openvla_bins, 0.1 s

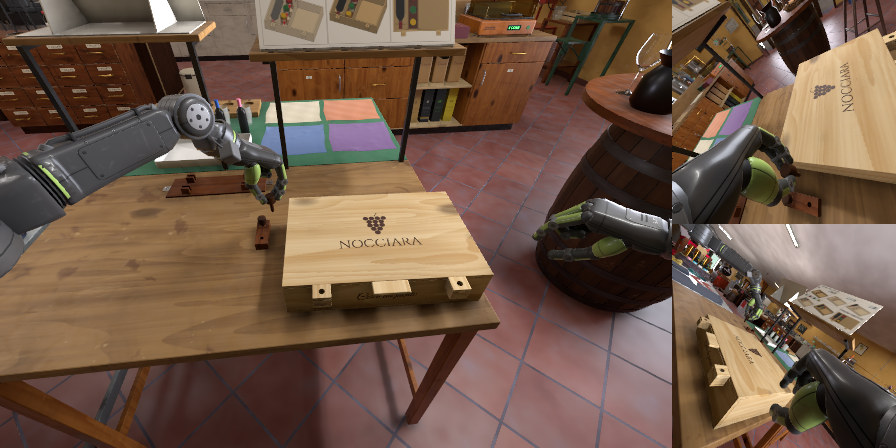R 370 35 510, -45 38 81, -65 -76 0, 14, tips 15 26 124, 15 67 126, 6 43 74, -10 40 66, -21 39 60. L -142 -60 627, 1 74 67, -77 44 -47, 13, tips 15 -32 124, 24 -60 125, 6 -60 125, -10 -43 56, -22 -42 51. Base. Head -6 42. Camera 545, 0 -74 -67

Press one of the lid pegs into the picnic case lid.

128 128 128 128 128 128 39 128 128 128 128 128 128 128 128 128 128 128 128 128 128 128 139 130 123 127 130 129 0 128 128 128 128 128 128 128 128 128 128 128 128 128 128 128 128 128 128 128 128
